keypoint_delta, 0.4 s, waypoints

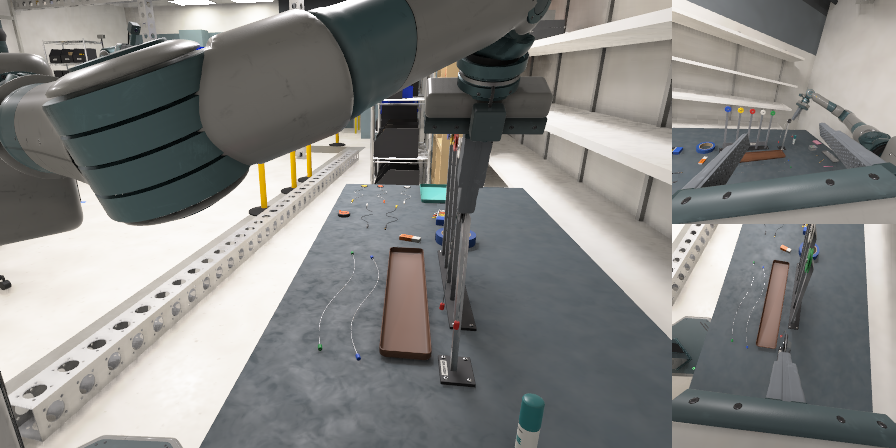R 173 166 558, 6 91 41, 99 0 -15, 0. L -373 -20 1082, 81 7 -58, -52 -36 -78, 128. Camera 469, 0 33 94, 100 1 0

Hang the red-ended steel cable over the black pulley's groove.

R498509489 L500500500500500500500500500
